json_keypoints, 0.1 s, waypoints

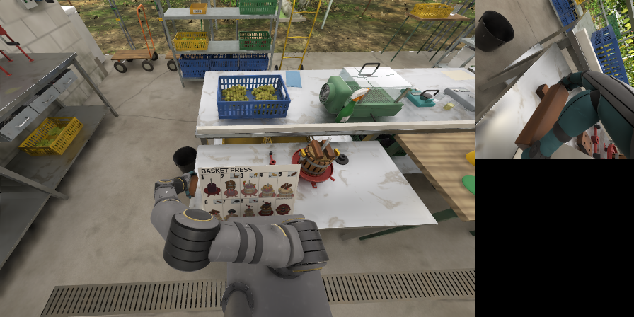R 357 361 104, -1 -26 -97, 100 -6 0, 81, tips 13 -19 98, 18 95 100, 4 94 103. Base. Camera 11 157 807, 58 -2 -82, -4 -100 0
{"arm": {"points": [359.1, 391.7, 219.8, 307.3, 364.3, 103.6, 407.7, 357.9, 103.9], "thumb": [13.4, -19.4, 98.5], "index": [18.1, 95.1, 100.4], "middle": [3.8, 94.0, 103.1]}, "base": [0.0, 0.0, 0.000]}

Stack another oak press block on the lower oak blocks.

{"arm": {"points": [429.7, 376.8, 259.2, 376.3, 352.5, 143.1, 476.1, 340.0, 143.4], "thumb": [11.6, -6.2, 102.3], "index": [17.6, 81.3, 104.8], "middle": [3.9, 84.6, 104.8]}, "base": [-0.1, 0.4, 0.000]}
